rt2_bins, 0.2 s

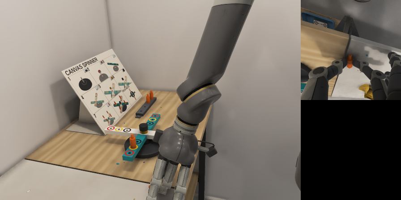R 437 270 28, 21 28 -94, -73 68 4, 13, tips 0 -22 175, 30 107 170, 0 14 177, -30 112 168. Base. Camera 8 607 508, 74 -55 -39, -61 -79 -6

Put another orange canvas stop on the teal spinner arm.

0 129 127 137 127 129 124 255 128 128 128 128 128 128 128 128 128 128 128 128 128 128 128
